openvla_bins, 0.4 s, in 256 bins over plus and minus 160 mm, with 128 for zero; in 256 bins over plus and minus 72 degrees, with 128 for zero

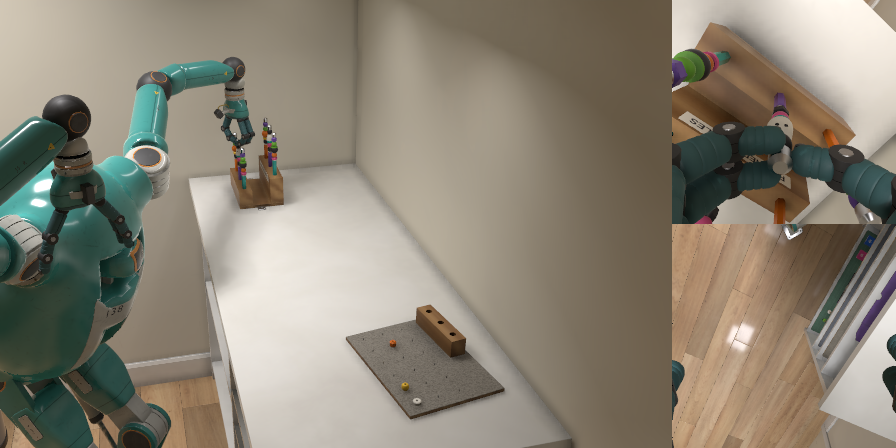R -422 46 1314, -1 90 43, 72 -29 63, 126, tips 0 -75 146, 12 74 147, -12 74 147. L -302 -243 2385, 1 90 43, -76 -27 59, 3, tips 0 12 129, 12 -8 130, -12 -9 130. Base. Camera 1772, 0 -90 -43

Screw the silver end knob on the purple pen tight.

128 128 128 128 128 128 255 128 128 128 128 128 128 128 128 128 130 128 128 128 208 167 0 128 126 128 128 129 128 128 130 127 128 128 128
